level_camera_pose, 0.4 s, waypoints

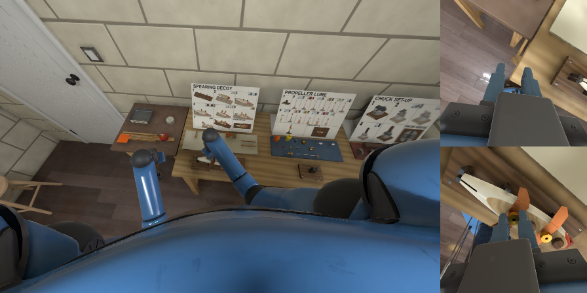R -41 767 357, 0 100 0, 76 -1 65, 17. L -314 706 319, -10 91 41, 97 0 25, 28. Camera 864, 0 87 49, 100 0 0
R490692339500600500576499565017 L422676330490591541597500525028

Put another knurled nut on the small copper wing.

R490692339500600500597500475000 L422677330
